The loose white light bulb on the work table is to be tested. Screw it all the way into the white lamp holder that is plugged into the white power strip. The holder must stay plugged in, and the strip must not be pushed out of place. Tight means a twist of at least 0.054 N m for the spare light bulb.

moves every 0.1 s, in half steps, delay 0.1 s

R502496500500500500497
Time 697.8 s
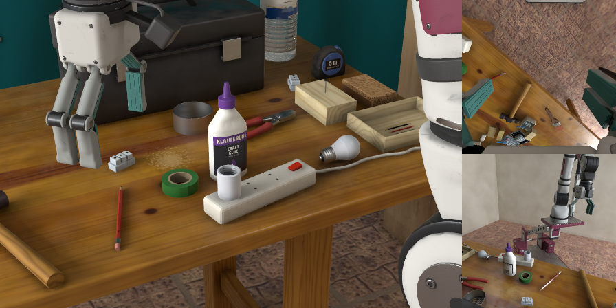C529 R463589417500600500466500406120e527488369

R507498507
R518498519500496500495
R535500538500494500500
R551500558500492500497
R564502574500488500500
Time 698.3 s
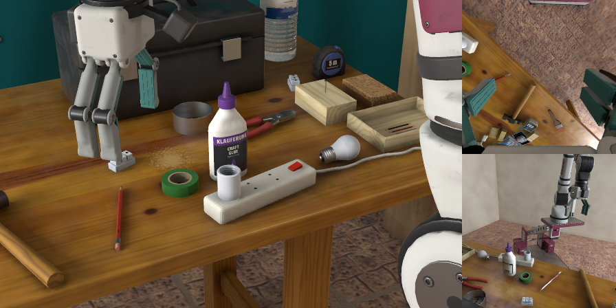C529 R469590423500600500469500405113e528488370

R569504581500486500497
R571506581500488500500
R569508579500488500500
R569510581502486500497
R569512581502486500494
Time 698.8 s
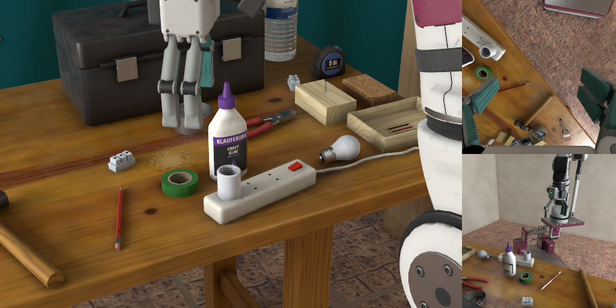C529 R487592445500600499482499402106e529490378

R569514581502488500500
R569518581502486500497
R569520579502486500500
R569520579500486500497
R566522578500486500500
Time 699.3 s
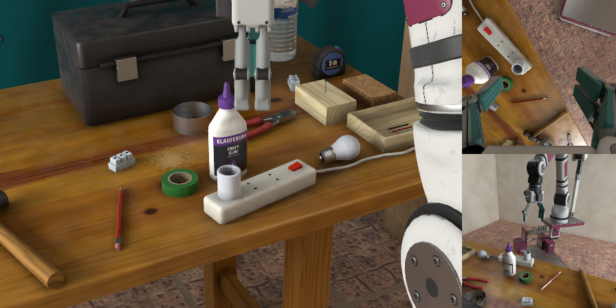C529 R505598468500600499495499400097e530495392

R566526578502486500497
R565530578502484500500
R565532578502484500496
R564536576502484500500
R564538574502484500497
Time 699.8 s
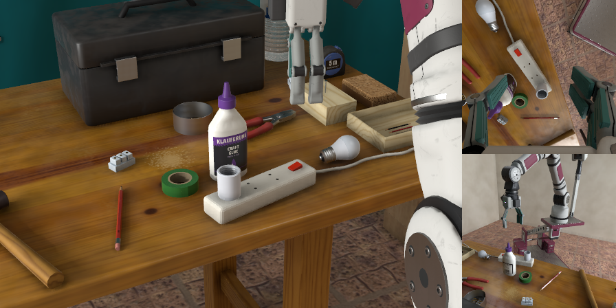C529 R523607490500600499510499400089e535504410

R563542572502484500500
R561544570502484500496
R559548571502484500500
R557552571502484500500
R556554565502484500500
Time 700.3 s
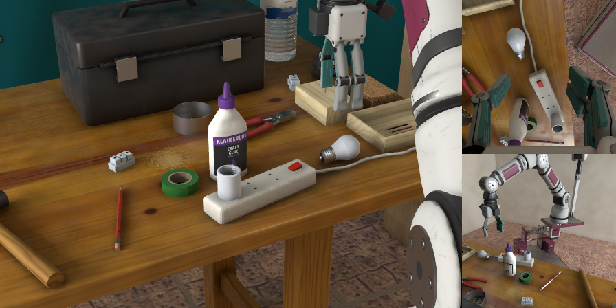C529 R540620510500600499525499403082e542521428

R554554562502484500500
R541542550502488500500
R526530534502492500500
R513514516502494500500
R505502505
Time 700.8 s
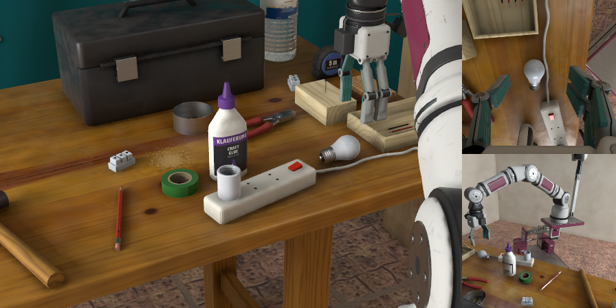C529 R551632523500600499536499407082e549540441

R502496500
hold
hold
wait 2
R499492496
hold
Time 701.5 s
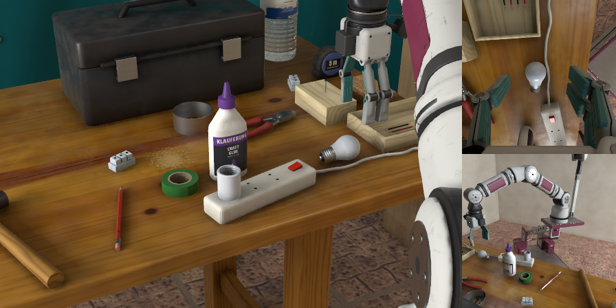C529 R551633524500600499537499407082e549541441

hold
hold
R493512497502502502491
R487532498502504502484
R484552499500504500500
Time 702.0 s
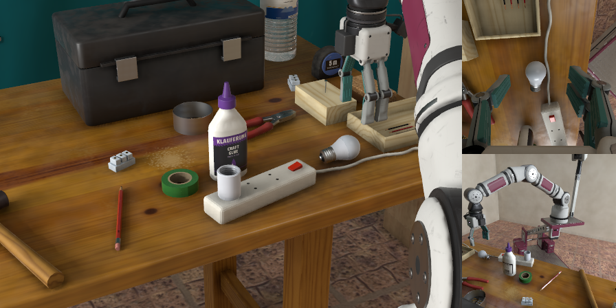C529 R551633524500600500536500407080e549541441

R484562499500504500496
R488560500500504500500
R496550499
R500534498
R502518498
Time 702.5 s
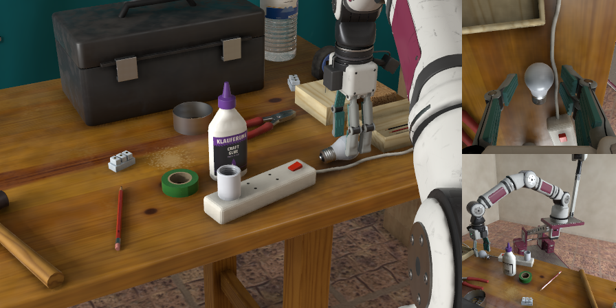C529 R547649524500600500533500406062e547549445

R502506500
hold
hold
hold
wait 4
R502496498500500500477
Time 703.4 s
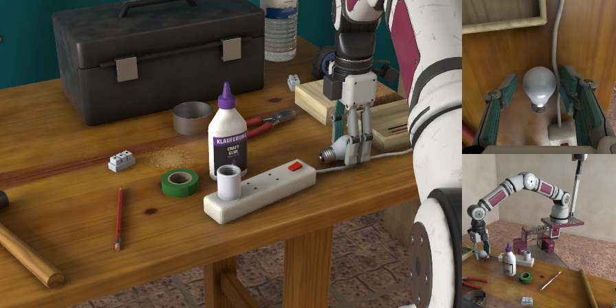C529 R547652524500600500533500406062e547551445

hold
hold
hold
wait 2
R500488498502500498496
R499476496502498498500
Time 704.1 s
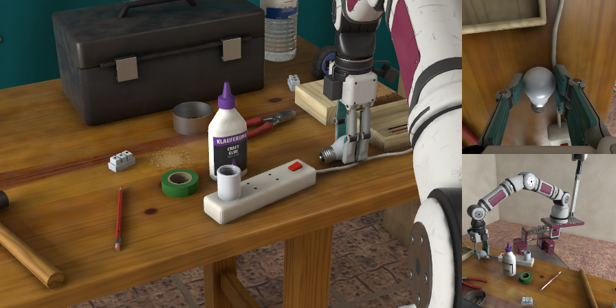C529 R547652524500600500533500406043e547551445

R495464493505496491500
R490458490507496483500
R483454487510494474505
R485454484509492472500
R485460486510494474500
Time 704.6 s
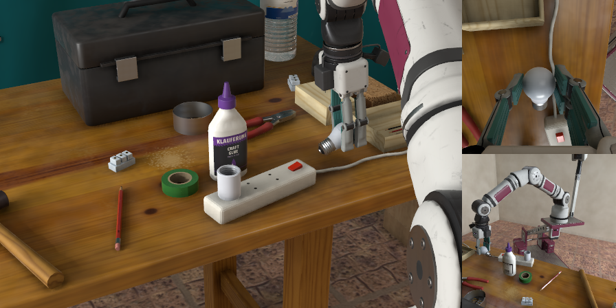C529 R545644522512599505536501407044e540541441

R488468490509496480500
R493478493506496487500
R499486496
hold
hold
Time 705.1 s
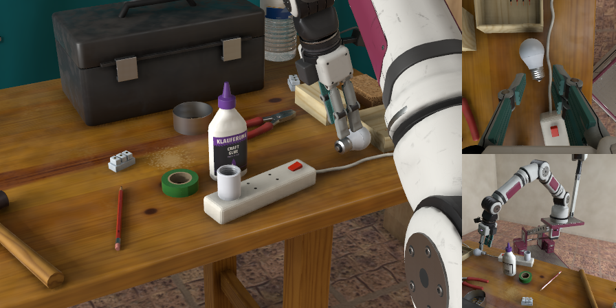C529 R543638520527595512541500409038e530535436

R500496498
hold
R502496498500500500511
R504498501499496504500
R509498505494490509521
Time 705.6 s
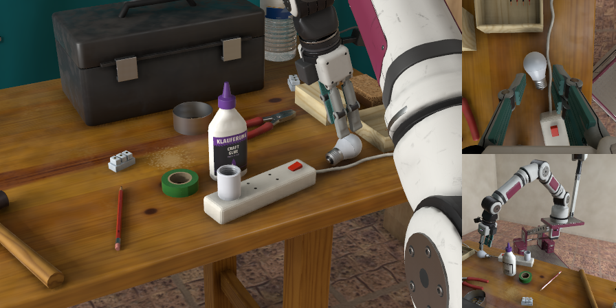C529 R542638520527596512541500409039e530535436

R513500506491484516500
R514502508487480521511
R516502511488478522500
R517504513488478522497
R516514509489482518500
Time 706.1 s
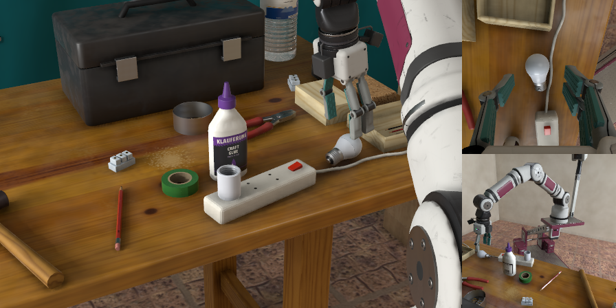C529 R545639523511599506554499416071e542539440

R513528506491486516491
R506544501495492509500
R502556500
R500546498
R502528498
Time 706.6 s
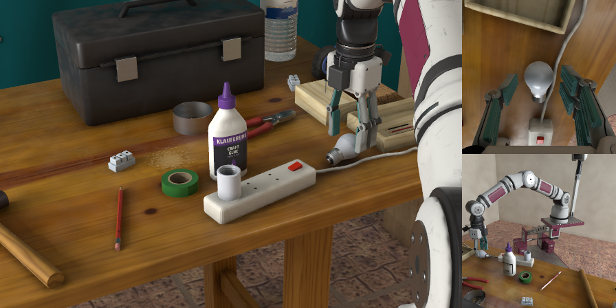C529 R548649525500600500563500422062e550550445

R502508498
hold
hold
R502496498500500500478
hold
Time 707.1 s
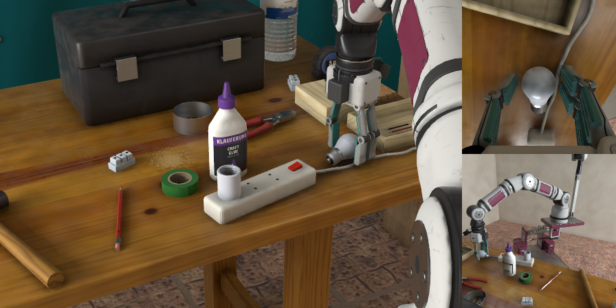C529 R548653525500600500563500422062e550552446

hold
R500496500
hold
R500486498502500500500
R497474496504500497494
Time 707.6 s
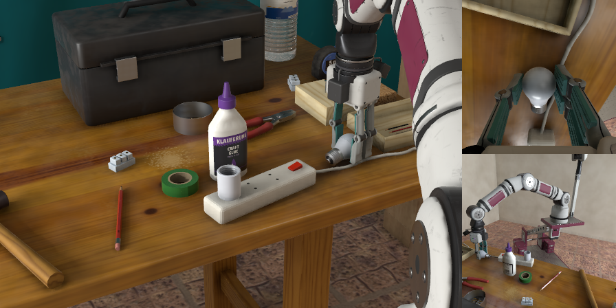C529 R548653525500600500563500422044e550552446

R495462493508500490500
R488456488513500481500
R483452485516500477500
R485454484518500476500
R488460488517500481500
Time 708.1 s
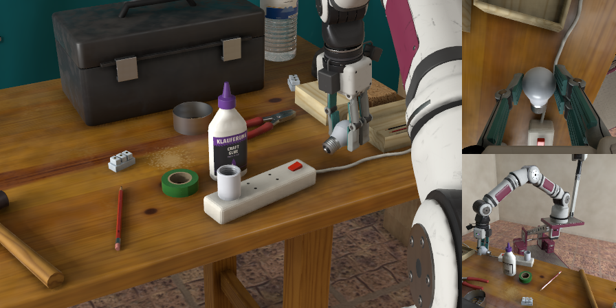C529 R546646523510599508563500422043e542540441

R490468490513500483500
R495480493
hold
R502496498500500500500
hold
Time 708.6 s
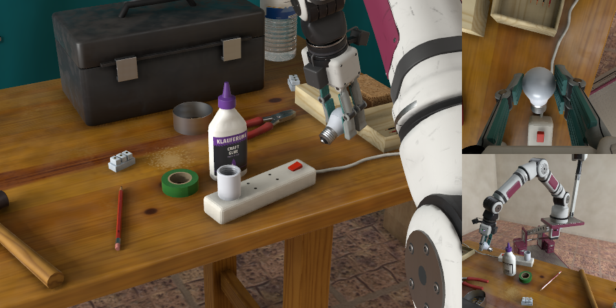C529 R543638521523595519563500422043e534532435

R500496498
R495490493503500495500
R488480488506500491500
R474466478513500483500
R462454468518500476500
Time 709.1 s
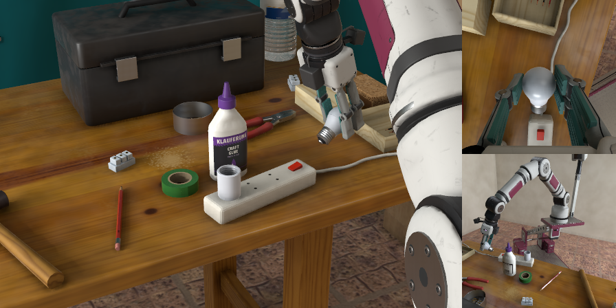C529 R542637520526594521563500422043e530530434

R450452458521500472500
R445452455523500470500
R441456454523500470500
R438460450523500470500e374508419
R436464448525502469500
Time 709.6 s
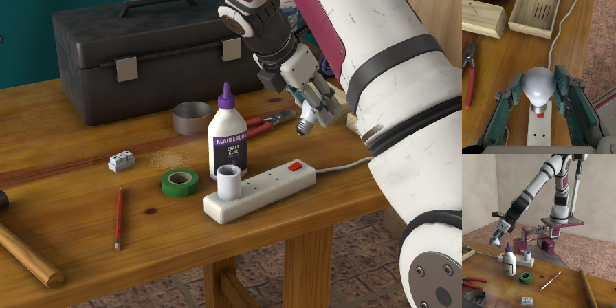C529 R529626510547580538564500423043e503522417

R434468447525502469500
R434472447523500470500
R434478447523500470500
R433484445525502469500
R434490447525500469500
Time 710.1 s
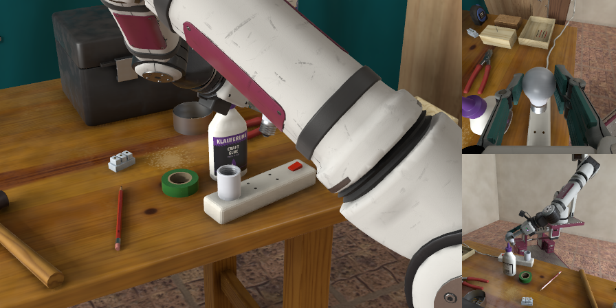C529 R513619497564557552564499423043e474531394

R436494450523500472500
R441498454521500472500
R455500463518500476500
R471502473513502483500
R487500486507502493500
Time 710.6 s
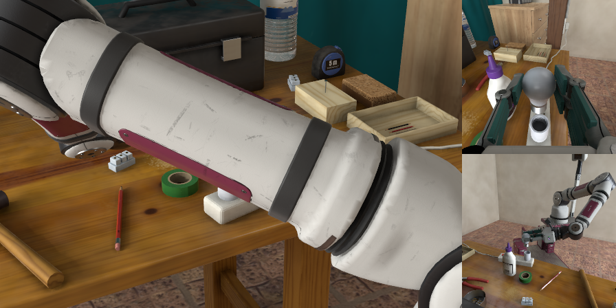C529 R495618483575524562564499423043e457549376

R495500495502500498500
hold
hold
hold
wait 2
R504498501
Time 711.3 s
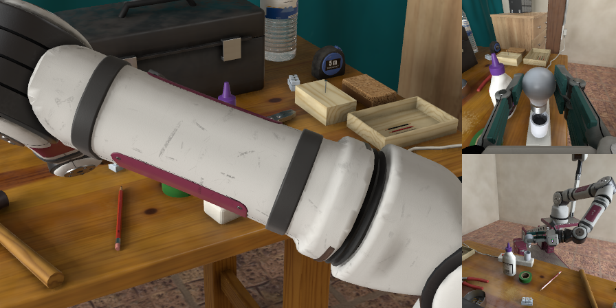C529 R493618481576520562563499423043e456552374

hold
R504496501
R502496500
hold
R502500500
R506508501
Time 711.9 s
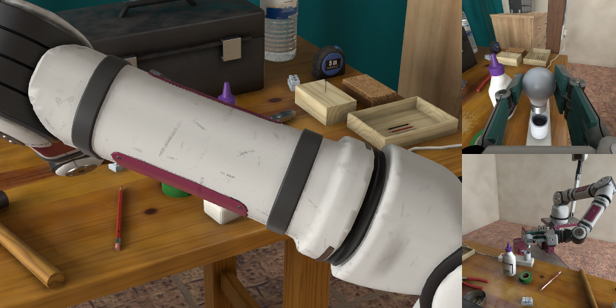C529 R493618482576520562563499422043e456552375

R508518501
R508526501e492528501
R506526501
R504522499
R502518500
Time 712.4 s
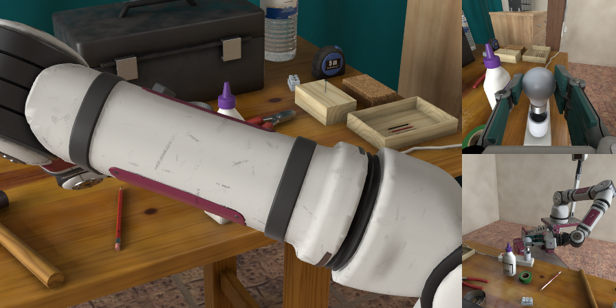C529 R495624482576520562563499422043e454557375

R502516500
R502514500
R502514498
R500518498
R502514500
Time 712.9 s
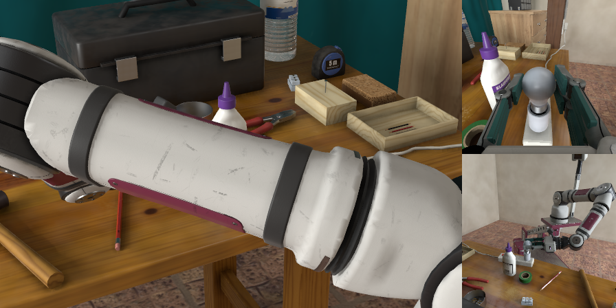C529 R495629482576520562563499422043e454561376

R502504500
R502502500
hold
hold
R502500500500500500510
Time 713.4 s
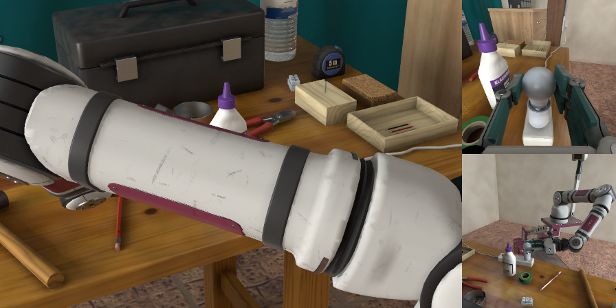C529 R495631482576520562563499422043e453562377

R502500500500500500509
hold
hold
R500496500500500502512
R502494498498498502500
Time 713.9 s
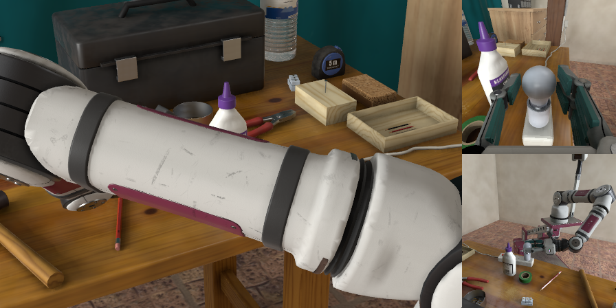C529 R495632482576520562563499422052e453563377

R502494500495496505500
R502496500488492514500
R502496500481488522500
R504496499478486524500
R504496499476486525500
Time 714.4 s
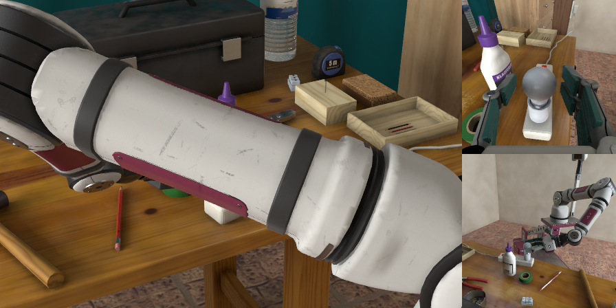C529 R495631482568535564569499427064e456554376

R504496499476486525500
R504496499474486523500
R502496500474484523500
R504496501474486523500
R504498501472486523500
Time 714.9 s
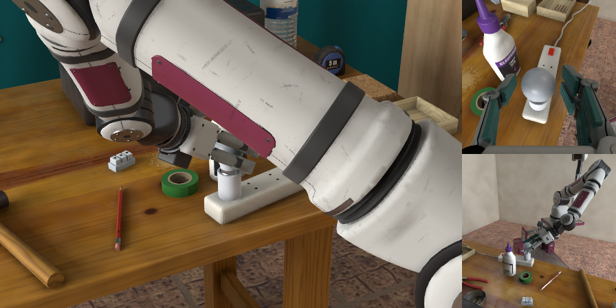C529 R495631482549563561578499438064e468532382

R504498501471486521500
R504496499471484519500
R504496499469484520500
R504496499469486520500
R502496500469486518500
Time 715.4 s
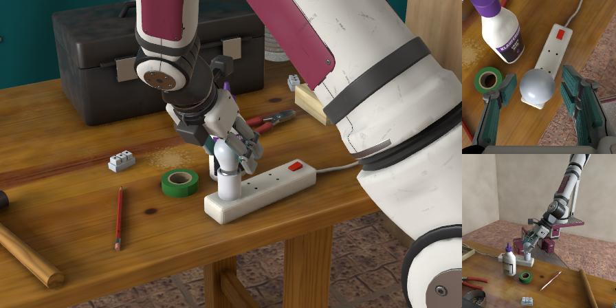C529 R495631482528584546586499449064e491514396

R502498500469486518500
R504496499469486518500
R504498497466484516500
R502498498466484514500
R502500498466486514500
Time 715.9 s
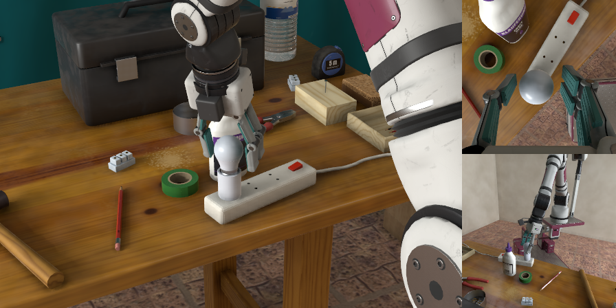C529 R495631482510597522593499462064e517510411

R502500498468486514500
R502498498473490511500
R502498498483494507500
R502498498492496503500
hold
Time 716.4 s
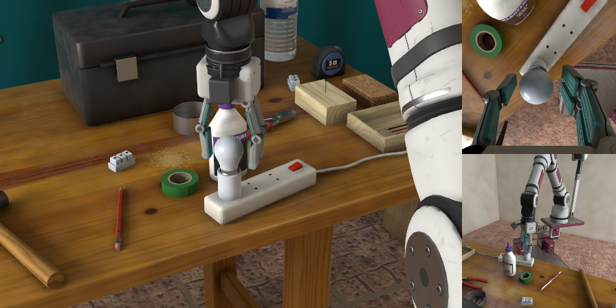C529 R495631482500600501596500471064e530515421

R500498498
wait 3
R499496496
hold
R499496496
hold
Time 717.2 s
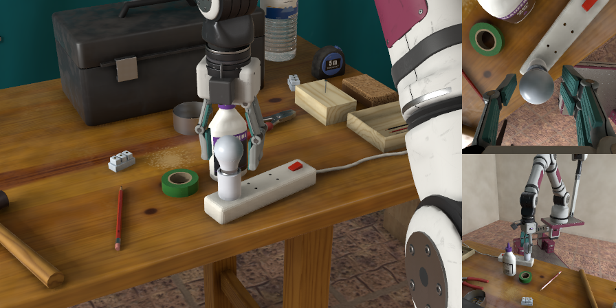C529 R495631482500600500596500472064e530515422

hold
R498496498500500500493
R496496499500500500487
hold
hold
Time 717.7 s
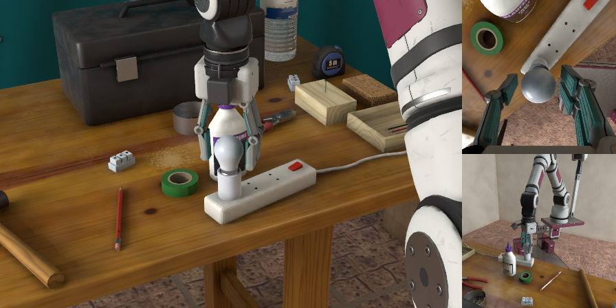C529 R494631482500600500596500472053e530515422

hold
R502496498500500500488
hold
hold
hold
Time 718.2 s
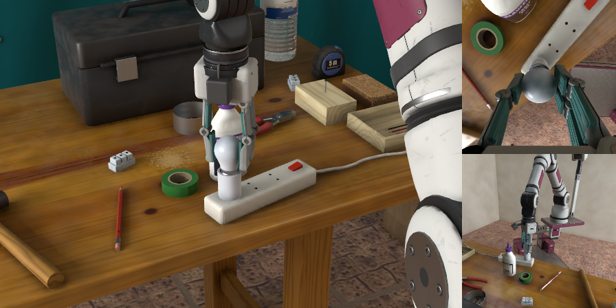C529 R494631482500600500596500472043e530515422

R500496498500504500495
R500500498500516500500
R500502498500536500500
R502504498500568502500
R500504498500594502500
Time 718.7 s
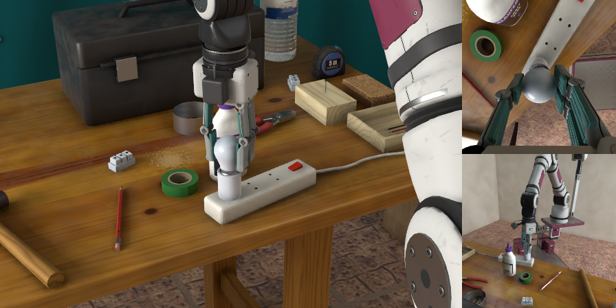C529 R494631482500600500588500453043e528515421

R500504498500606502500
R500504498502610500500
R500504498502610500500
R500504498502610500500
R500504498500608500500
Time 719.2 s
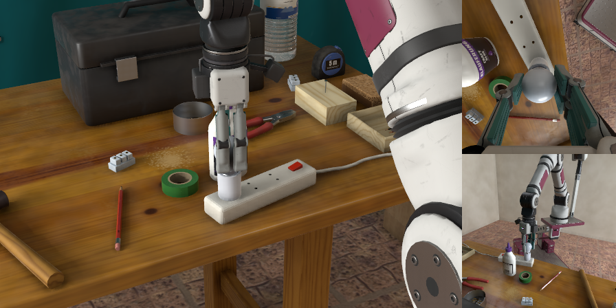C529 R494632482500600500508500400043e520515418

R500504498500610500500
R499504496500610500500
R499504496500610500500
R499504496500610500500
R499504496500610500500e457512485
